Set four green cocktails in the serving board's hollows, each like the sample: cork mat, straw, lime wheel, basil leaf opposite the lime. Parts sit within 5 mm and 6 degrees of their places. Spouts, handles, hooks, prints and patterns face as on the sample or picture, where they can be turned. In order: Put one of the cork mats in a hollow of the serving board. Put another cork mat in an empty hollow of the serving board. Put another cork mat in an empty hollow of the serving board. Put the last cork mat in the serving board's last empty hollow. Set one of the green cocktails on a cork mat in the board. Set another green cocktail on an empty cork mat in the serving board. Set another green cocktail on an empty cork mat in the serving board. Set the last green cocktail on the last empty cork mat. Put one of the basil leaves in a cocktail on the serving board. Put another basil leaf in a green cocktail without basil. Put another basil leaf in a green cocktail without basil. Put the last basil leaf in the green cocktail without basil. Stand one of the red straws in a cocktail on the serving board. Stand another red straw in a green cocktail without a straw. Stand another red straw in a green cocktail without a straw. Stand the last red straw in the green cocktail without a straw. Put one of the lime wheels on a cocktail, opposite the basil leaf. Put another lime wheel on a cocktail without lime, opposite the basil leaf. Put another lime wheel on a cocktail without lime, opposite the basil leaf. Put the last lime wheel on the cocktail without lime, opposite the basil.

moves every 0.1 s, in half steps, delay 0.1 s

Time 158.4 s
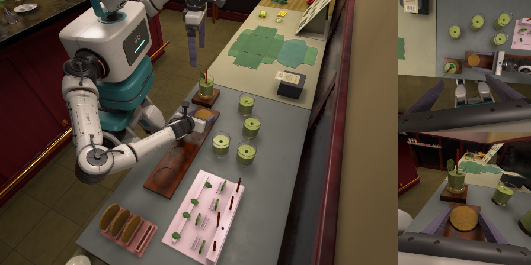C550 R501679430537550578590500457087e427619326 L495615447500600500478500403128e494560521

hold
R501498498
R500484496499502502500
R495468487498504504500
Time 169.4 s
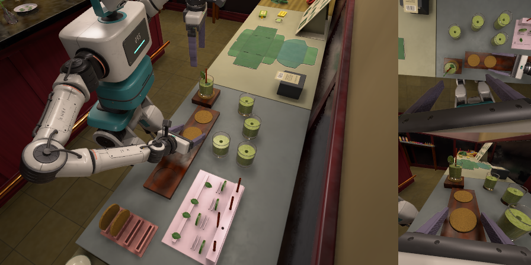C550 R488678403544550574586500449098e405604319 L496615447500600500478500403128e495560521

R482466461495512520500e441488500
R476474450493516525500e434496505
R472484439491520529509e433502507
R470490434491522531500e439502510
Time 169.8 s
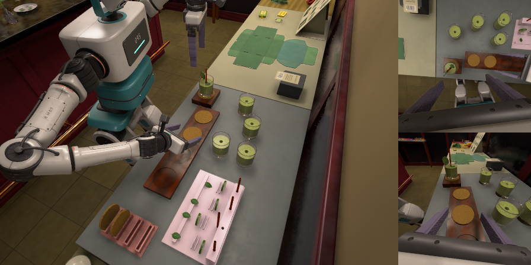C550 R484672394543560567579510440098e393603319 L496615447500600500478500403128e495560521

R469488433491522531500e449502510
R468488435491522531500
R468488435491522531500
R467488437492522532500
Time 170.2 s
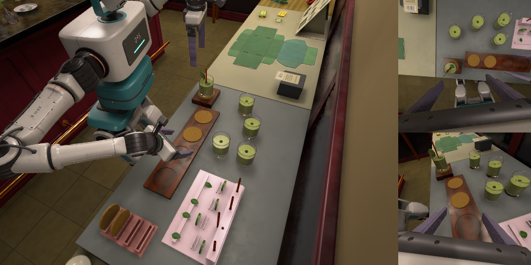C550 R477669380538574555564522426107e381603322 L495615447500600500478500403128e495560521

R467488437492522532500
R468488435491522531500
R468486435491520531500
R467486437491520531500
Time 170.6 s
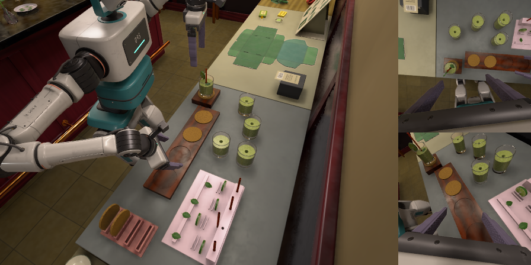C550 R470666367530584546547529417107e377604323 L496615447500600500478500403128e495560521

R467486437491520531500
R465488436491520531500
R465492436490522533500
R463496435490522533500
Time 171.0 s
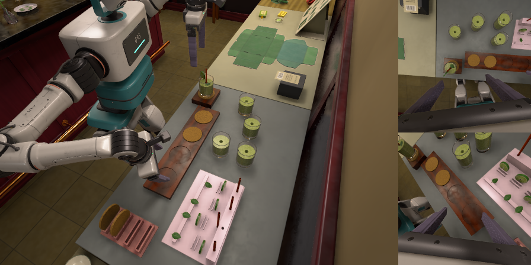C550 R462663351514593535523531408107e377603323 L496615447500600500478500403128e495560521

R463496435491520531500
R463496435491520531500
R463496435491520531500
R463496435491522531500
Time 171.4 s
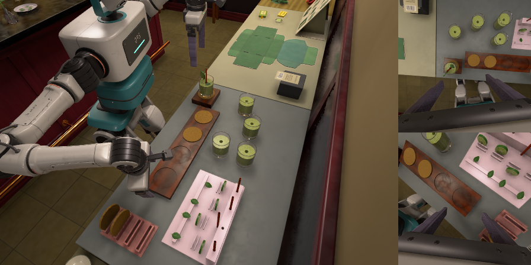C550 R454662337496596528501528404107e381602322 L495615447500600500478500403128e495560521

R465494436491522531500
R462494437491520531500
R462494437491520531500
R463494435489520530500
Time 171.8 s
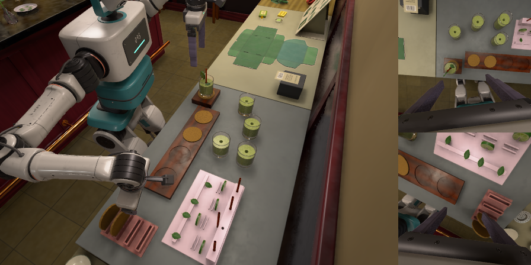C550 R447661324481595524481521404107e386601321 L496615447500600500478500403128e495560521

R465494441489520530500
R473496457492514523500
R484498473495508515500
R489498480498506510500e513496499
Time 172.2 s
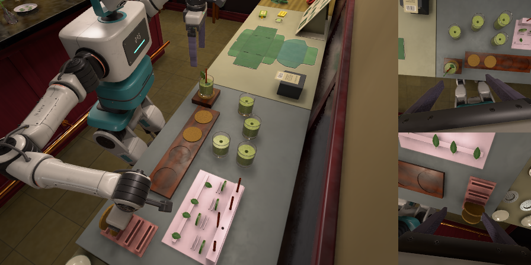C550 R440660312465591522465509407107e392600320 L496615447500600500478500403128e495560521

R488498482496506509500e509478500 Le498498499
R487498481496506509500e510474502
R484496477495508511500e508474501
R477498474494510513500
